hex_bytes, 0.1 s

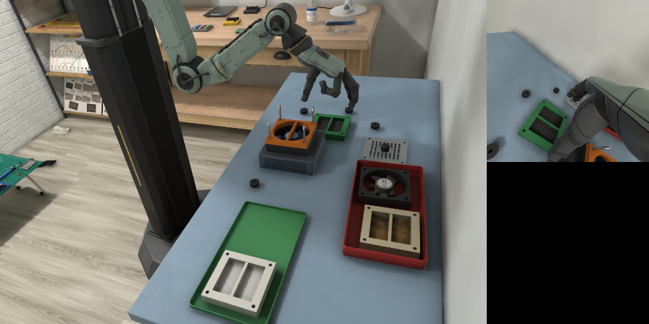R 187 512 956, 0 100 -1, 92 0 -38, 115, tips 20 -13 148, 31 125 149, 8 125 150, -13 48 80. Camera 623, -7 60 80, 99 12 0

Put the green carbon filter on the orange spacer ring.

81A80988F800800800006800800800800800800800800800800800800
